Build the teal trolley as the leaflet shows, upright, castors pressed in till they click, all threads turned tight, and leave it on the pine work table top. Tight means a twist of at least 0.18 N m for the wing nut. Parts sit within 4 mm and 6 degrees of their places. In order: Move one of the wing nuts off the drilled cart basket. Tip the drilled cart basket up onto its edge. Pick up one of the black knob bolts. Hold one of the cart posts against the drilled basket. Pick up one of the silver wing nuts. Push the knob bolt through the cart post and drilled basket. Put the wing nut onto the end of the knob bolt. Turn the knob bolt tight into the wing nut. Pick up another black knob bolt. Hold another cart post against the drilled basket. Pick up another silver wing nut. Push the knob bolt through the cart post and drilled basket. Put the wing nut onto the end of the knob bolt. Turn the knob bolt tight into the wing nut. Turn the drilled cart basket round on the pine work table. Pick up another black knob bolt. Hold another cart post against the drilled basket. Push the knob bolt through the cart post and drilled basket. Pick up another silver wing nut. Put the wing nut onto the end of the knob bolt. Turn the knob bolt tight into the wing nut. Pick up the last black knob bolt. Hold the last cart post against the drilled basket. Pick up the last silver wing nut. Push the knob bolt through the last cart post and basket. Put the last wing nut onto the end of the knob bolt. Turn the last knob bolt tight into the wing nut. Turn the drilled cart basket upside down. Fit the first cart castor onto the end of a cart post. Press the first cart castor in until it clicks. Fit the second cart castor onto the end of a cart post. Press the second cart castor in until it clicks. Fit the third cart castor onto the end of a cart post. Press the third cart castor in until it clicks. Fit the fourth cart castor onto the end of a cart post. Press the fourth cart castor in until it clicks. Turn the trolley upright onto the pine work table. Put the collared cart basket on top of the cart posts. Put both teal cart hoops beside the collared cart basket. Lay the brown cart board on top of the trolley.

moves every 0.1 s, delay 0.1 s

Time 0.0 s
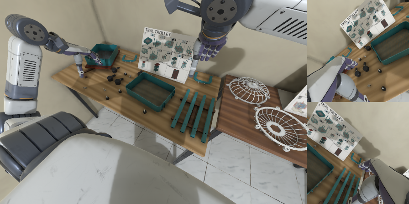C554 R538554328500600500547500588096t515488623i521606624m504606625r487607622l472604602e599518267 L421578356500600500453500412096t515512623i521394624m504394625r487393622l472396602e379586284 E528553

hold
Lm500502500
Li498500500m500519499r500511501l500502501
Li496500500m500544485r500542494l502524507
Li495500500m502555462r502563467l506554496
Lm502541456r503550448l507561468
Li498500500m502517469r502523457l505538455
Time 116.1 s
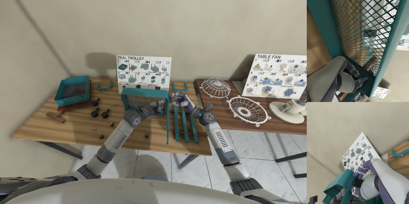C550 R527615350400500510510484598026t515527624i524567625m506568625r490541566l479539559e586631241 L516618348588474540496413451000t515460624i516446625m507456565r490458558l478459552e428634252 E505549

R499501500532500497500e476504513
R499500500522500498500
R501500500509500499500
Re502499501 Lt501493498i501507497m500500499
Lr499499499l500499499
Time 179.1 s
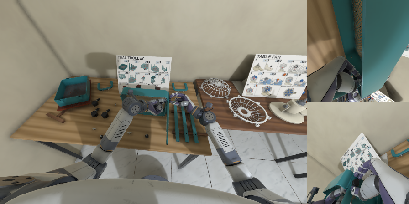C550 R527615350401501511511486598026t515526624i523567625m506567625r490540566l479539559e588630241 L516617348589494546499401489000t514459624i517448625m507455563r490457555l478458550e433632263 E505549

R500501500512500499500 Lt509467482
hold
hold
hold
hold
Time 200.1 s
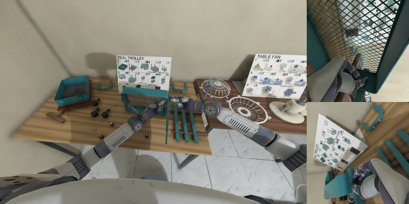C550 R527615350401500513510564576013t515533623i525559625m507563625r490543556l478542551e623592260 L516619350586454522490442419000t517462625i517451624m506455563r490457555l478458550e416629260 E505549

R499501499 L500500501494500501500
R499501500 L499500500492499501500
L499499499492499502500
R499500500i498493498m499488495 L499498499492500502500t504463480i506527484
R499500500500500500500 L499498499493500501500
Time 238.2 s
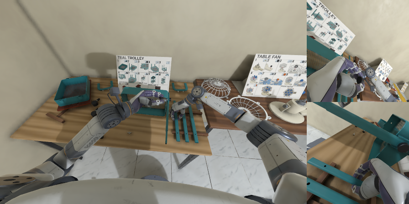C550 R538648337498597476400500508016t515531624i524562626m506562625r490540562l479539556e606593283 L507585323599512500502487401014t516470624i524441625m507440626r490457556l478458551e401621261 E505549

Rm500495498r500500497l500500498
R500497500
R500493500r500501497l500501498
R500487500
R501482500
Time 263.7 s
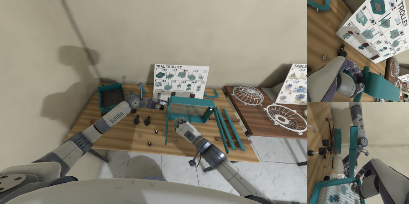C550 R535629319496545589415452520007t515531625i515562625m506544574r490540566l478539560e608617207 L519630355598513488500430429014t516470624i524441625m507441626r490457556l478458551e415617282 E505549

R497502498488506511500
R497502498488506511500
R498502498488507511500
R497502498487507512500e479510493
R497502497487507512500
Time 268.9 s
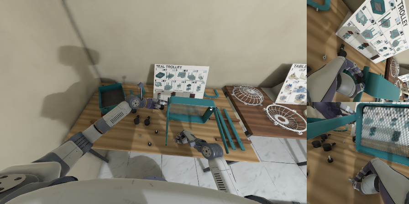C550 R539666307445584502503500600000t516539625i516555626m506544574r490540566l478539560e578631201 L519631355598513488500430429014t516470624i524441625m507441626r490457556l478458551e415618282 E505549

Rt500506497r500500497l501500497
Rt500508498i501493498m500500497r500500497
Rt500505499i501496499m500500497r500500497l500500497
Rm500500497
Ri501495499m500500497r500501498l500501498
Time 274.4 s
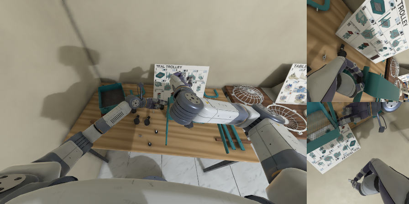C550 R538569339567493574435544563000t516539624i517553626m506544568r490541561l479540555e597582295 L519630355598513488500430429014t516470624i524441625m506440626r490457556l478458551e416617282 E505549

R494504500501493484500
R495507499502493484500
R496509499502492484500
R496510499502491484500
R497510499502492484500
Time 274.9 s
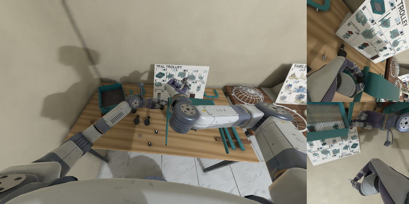C550 R534572339550472582443560556000t516539624i517553626m506544568r490541561l479540555e601579294 L519630355598513488500430429014t516470624i524441625m506440626r490457556l478458551e416617282 E505549

R498511499501492484500
R499514499501491484500
R500517499502490484500
R501518499502491485500e516493490
R501519499502491484500
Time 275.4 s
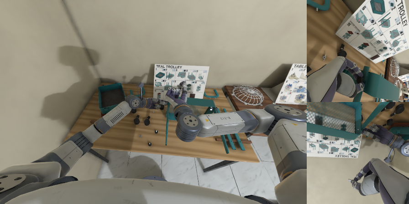C550 R533578339528458587454573550000t516539624i517553626m506544568r490541561l479540555e607577290 L519630355598513488500430429014t516470624i524441625m506440626r490457556l478458551e415617282 E505549

R501519499502490484500
R502520499501490484500
R503522499501490485500
R503523500502490485500
R504525500502490485500
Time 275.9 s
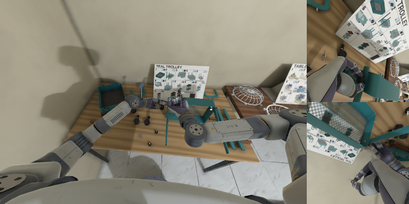C550 R532591338495451587470584545000t516539624i517553626m506544568r490541561l479540555e617574282 L519630355598513488500430429014t516470624i524441625m506440626r490457556l478458551e415617282 E505549

R505526500502490485500e513493488
R505527499502489485500
R505526499502489485500
R505527499502489485500
R505527500503489486500
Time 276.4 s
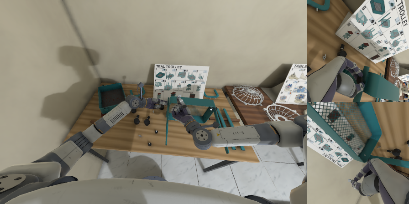C550 R533605337465453581485588545000t516539624i517553626m506544568r490541561l479540555e623571275 L519630355598513488500430429014t516470624i524441625m506440626r490457556l478458551e415617282 E505549

R506529500503489486500
R506530500502489485500e504495496
R506530500502489485500e504501493
R506529501503489486500e505506490
R506530500503489486500
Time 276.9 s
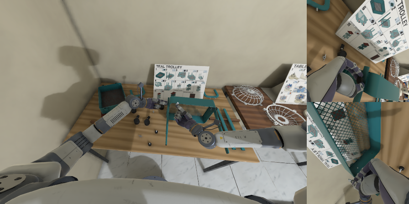C550 R535620337440461570498588548000t516539624i517553626m506544568r490541561l479540555e625571272 L519630355598512488500430429014t516470624i524441625m506440626r490457556l478458551e416617282 E505549

R505527502502489488500
R503523506501491490500e501504497
R501516510501494492500e498507499
R500508515501497496500
R498503519500499498500
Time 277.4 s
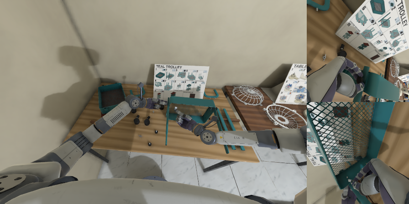C550 R536632340423471557507585552000t516539624i517553626m506544568r490541561l479540555e626574270 L519631355598513488500430429014t516470624i524441625m506440626r490457556l478458551e415618282 E505549

R498501520
R498500516500500500500
R499500511
R499500505
hold
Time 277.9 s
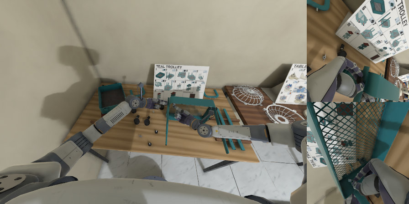C550 R535633348423472557507585552000t516539624i517553626m506544568r490541561l479540555e623575274 L519631355598513488500430429014t516470624i524441625m506440626r490457556l478458551e416618282 E505549

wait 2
R500500501
R498500502500501499500
R496500503
R495500504499501499500 Lt502489497
R496500504499502500500
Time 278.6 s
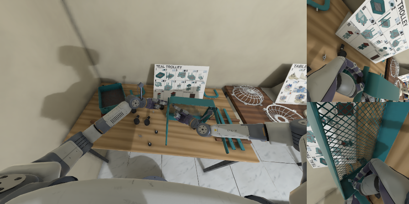C550 R534633349423473558508585552000t516539624i517553626m506544568r490541561l479540555e622575276 L519631355598513488500430429014t516470624i524441625m506440626r490457556l478458551e416618282 E505549

R495500502
R496500501
R498500501
R499500500
hold
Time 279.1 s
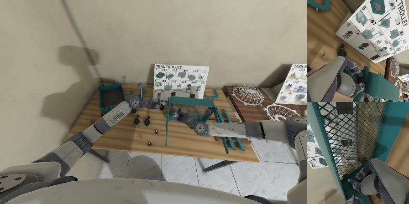C550 R532633350424473559509586551000t516539624i517553626m506544568r490541561l479540555e620575278 L519631355598513488500430429014t517470624i524441625m506441626r490457556l478458551e416618282 E505549

R500500500
hold
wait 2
R500500500500500499500
R499500500
R498500500499500500500 Lt500489497
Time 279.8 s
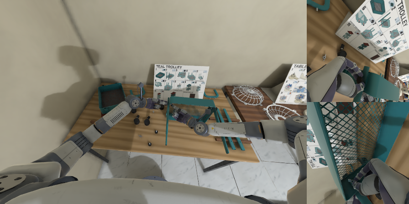C550 R531633350424474559510586551000t516539624i517553626m506544568r490541561l479540555e620575278 L519631355598513488500430429014t517470624i524441625m506441626r490457556l478458551e416618282 E505549

R497500500
R497500500
R498500500
R498500500
hold
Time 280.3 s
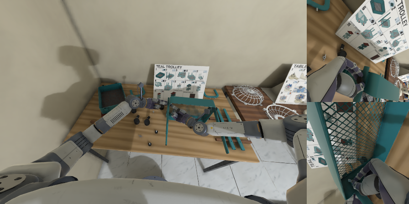C550 R530633350424474559510586550000t516539624i517553626m506544568r490541561l479540555e619575279 L519631355598513488500430429014t516470624i524441625m506441626r490457556l478458551e416618282 E505549

R499500500
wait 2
L501500500513501499500
L501500500524503497500
L501500499526504497500t499489496
L501500499523503497500e493500495
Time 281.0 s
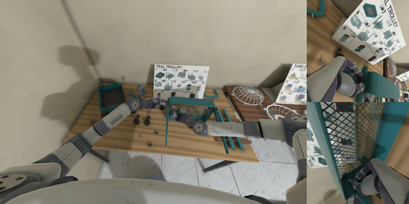C550 R530633350424474559510586550000t516539624i517554626m506544568r490541561l479540555e619575279 L519630355598513488496447415014t517470624i524441625m506441626r490457556l478458551e414619279 E505549

L502500499521503497500e489493503
L502500499521503497500e487487510
L502501499520503497500e491490508
L501501500519502498500
Rt502505499i500494498 L501501500518502498500
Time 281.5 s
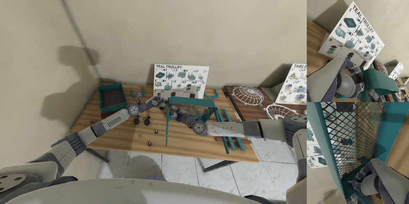C550 R530633350424474559510586550000t515540624i517554626m506544568r490541561l479540555e619575279 L519630355598513487490481402014t517469623i524441625m506441626r490457556l478458551e409615281 E505549

Rt502504499 L501501499517502498500
L501500499517502498500t498490498i499506498
Rt502505499 L501500499517502498500
Ri501495498 L501501499519503497500
L500501499524503496500
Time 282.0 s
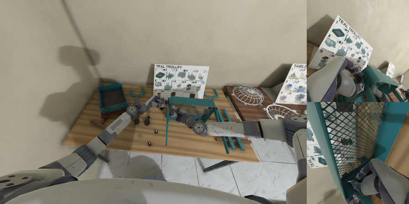C550 R530633350424474559510586550000t515539624i516554626m506544568r490541561l479540555e619575279 L519630355598513488486513402014t516470624i524441625m506441626r490457556l478458551e423627269 E505549

Ri501494498 L501501499524503496500
Rt502504499 L501501499515502498500
hold
hold
Rt503505499i501493498 L499501499499500493500t498490497i499504498
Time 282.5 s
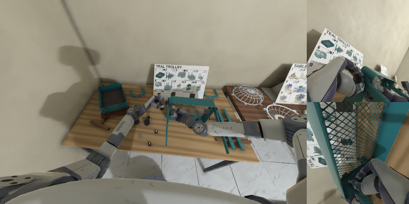C550 R530633350424474559510586550000t515540624i516554626m506544568r490541561l479540555e619575279 L519630355598513488484542411014t516470624i524441625m506441626r490457556l478458551e436632265 E505549

Rt503506498i501492497m500500499r499501499l500500499 L497501499496500487500t499496499i499502499m500503499
Rt503507498i502491497m500500498r499501498l500501498 L498501499486500492500t500501500i500499500m500499500e496501496
Rt503506498i501492497 L499500500475500500500t500502500i500497500m500497500
Rt502504499i501495499 L499499500469500504500t500504500i500495500m500495500e448487514
R499500500m500500501l501499501 L499498500468500504500t500505500i500493500m500492500r500501502l500501501
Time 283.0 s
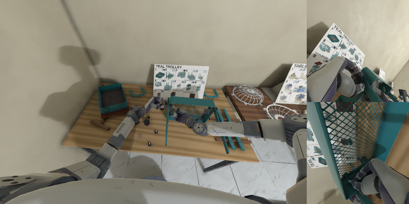C550 R530633350424474559510586550000t516540624i516553626m506544566r490542559l478541553e619575279 L519630354599500487487518403018t516472624i524439625m506438626r490457556l478458551e428630266 E505549

Ri501495498r500500501 L500500500467500504500t499502500m500493499r500502506l500500503e438460542
Rm500500502 L501500500469500504500m500497499r500501505l500501504
L499501500471500504500r500501503l501503504
L498501500472500504500t500499500m500501500r500500502l501502505e474436550
L498502500472501504500t500499500
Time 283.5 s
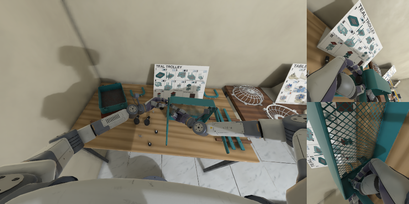C550 R530633350424474559510586550000t517539625i517553626m506544568r490542560l479540554e619575279 L519629354599499487488467406028t515475624i524433625m506432625r490459561l478460555e406609286 E505549

L499502500467501505500r500500502
L499502500460500506500r500500502l500500501e504440537
L499501501456500507500l500500501
L500501499452501507500r500500502
L501500500449501507500e521482517
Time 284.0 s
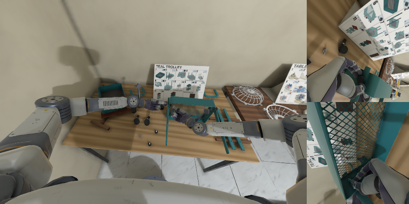C550 R530633350424474559510586550000t517539625i517553626m506544568r490542560l479540554e619575279 L518630355599500488493415447026t515474624i524433625m506432625r490459564l479461559e404580305 E505549

L502500499447501507500r500501501
L503498499446501507500
L503498499448501506500e539519508
L502498500451501505500e543532502
L501501498458501504500e542529500
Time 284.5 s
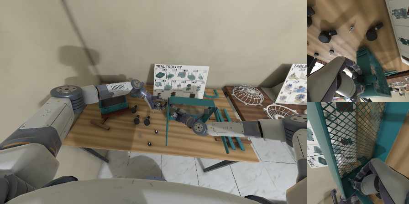C550 R530633350424474559510586550000t517539625i517554626m506544568r490542560l479540554e619575279 L518630355599501488505408539026t515474624i524433625m506432625r490460566l479461560e419577313 E505549

L502500498472501502500
Rt499505499r500500501l500500501 L502501498486501501500
L501501498
hold
hold
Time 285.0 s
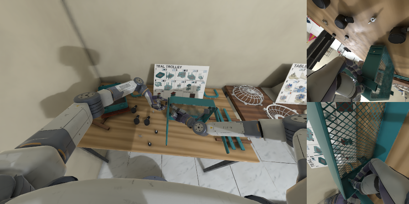C550 R530632350424474559510586550000t517539625i517554626m506544568r490542561l478540555e619575279 L518630355599501487510435575026t515474624i524433625m506432625r490460566l479461560e432585313 E505549

Lt500495500i500504500m500504500
Rt500505498
L499501500i500504500m500504500
Lt500496500i500504500m500504500
Lt500501500i500504500m500504500
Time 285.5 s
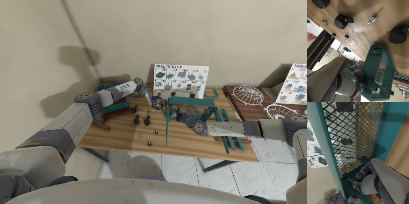C550 R530632350424474559510586550000t517540625i517554626m506544568r490542561l478540555e619575279 L518630354599500487510435575019t515470625i524437625m506437625r490460566l479461560e432585313 E505549

Li499500500m500504500
Lm500504500
Lm500502500
Lt500493498i500503499m500501499
Lt500491498i500505499m500501499r500500497l500500497
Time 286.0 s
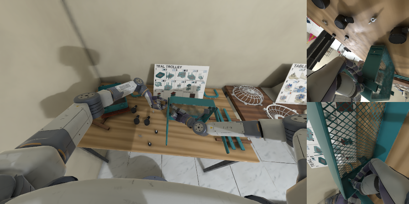C550 R530632350424474559510586550000t517540624i517554626m506544568r490542561l478540555e619575279 L518630354599500487510435575018t515472625i523437625m506441625r490460566l479461560e432585313 E505549

Lt500493499i500503500
Lt500493499i500503500m500503499r500500497
Lt501493498i499504499r500500497l501499498
Lt501492498l501499498
L500500500506500499500i499505498r499500497l501499498
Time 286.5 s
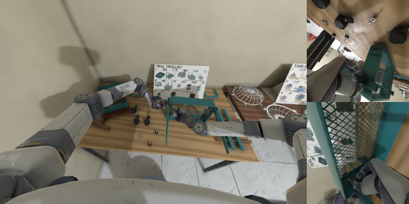C550 R530632350424474559510586550000t517539624i517554626m506544568r490542561l478540555e619575279 L518630354599500487510435575015t515469624i524438626m506440625r491460561l479460555e432585313 E505549

L500500500518500497500r499500497l500500498
L500500500532500496500
L500500500543499494500r500499498l500500498
L500500500549500493500l500499498
L499500500552500493500t500490497m500504498
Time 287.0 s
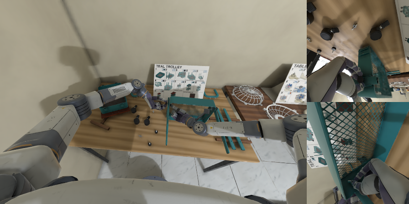C550 R530632350424474559510586550000t516540624i517554626m506544568r490542561l478540555e619575279 L518630355599500487503403522015t516469624i524439625m506441625r490459558l478459552e415585309 E505549

L499500500553499493500t500489497i499506498r500499499
L500499500552499493500r500499499l500499499
L500499501550499494500r500499499e483512483
L499500501546500494500r500499499
L500500500540500494500
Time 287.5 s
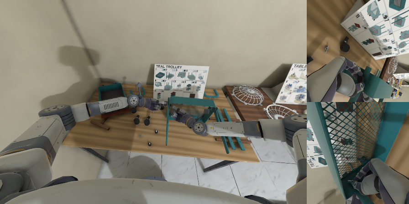C550 R530633350424474559510586550000t516540624i517554626m506544568r490542561l478540555e619575279 L518630354599500487491426434015t516469624i524438625m506441625r490458556l478458551e403592298 E505549

L501500500535499494500
L501499500530499495500
L501500500527499496500
Rt502505498i501493498r500500499 L501500500526500496500
Rt502504499i501494498 L500500500528500496500
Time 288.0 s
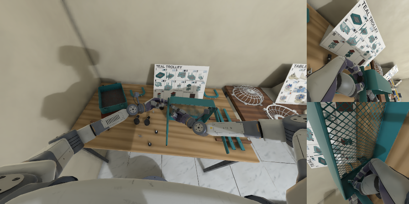C550 R530633350424474559510586550000t516540624i516555626m506544568r490542561l478540555e619575279 L519630354599501487488470405014t515469624i524438625m506441624r490458556l478458551e408613283 E505549

L500501500529500495500
L500501500529499495500t501491498r499499500
L499501499530499495500t500493498i499505499m500503499
L500500499531500495500
L500500500526500496500
